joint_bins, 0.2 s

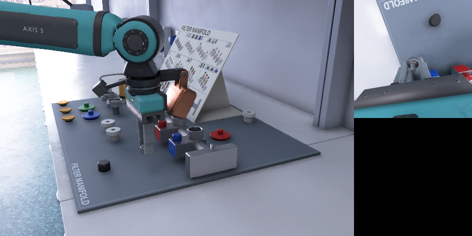R joints 28 18 78 0 83 -30, 749 -370 86, 0 0 -100, -2 100 0, 27. Base. Camera 571 -1005 391, 34 87 -35, 93 -37 -2

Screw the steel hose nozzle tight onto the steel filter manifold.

125 145 97 128 142 131 1 128 128 128
